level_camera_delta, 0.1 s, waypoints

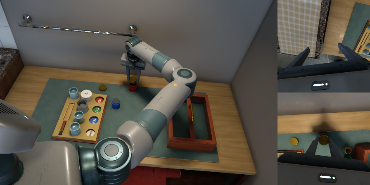R 39 918 963, 4 99 13, 97 -1 -25, 45. L -677 735 720, 0 100 0, 96 0 27, 128. Base. Camera 1015, 6 73 68, 100 -8 0

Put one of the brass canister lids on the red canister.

R500510500500500500490 L500500500500500500500 B500500500
